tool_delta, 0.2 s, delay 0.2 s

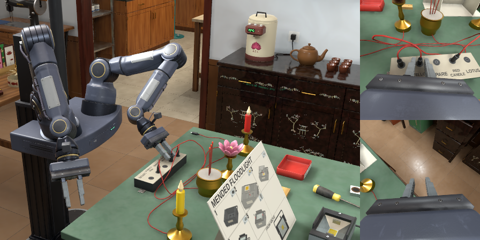R -285 764 1147, 24 74 -62, -94 0 -35, 28. L -20 880 1666, 65 56 -51, -62 0 -79, 22. Base. Camera 1722, 1 40 92, 100 -2 0

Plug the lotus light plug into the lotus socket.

R500500500 L500499496500498499506 B500500500
